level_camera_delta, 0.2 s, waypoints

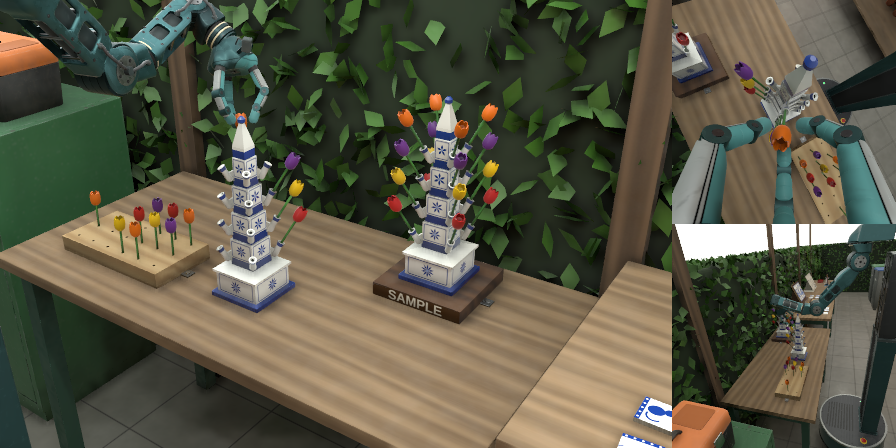R -198 485 1432, 13 86 -49, -99 14 -2, 34, tips 0 -26 152, 22 13 152, -21 12 152. Base. Camera 836, -1 45 89, 100 1 0

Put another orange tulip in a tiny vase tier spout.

R499499501500500500502t500499500i501501500m499500500 B500500500
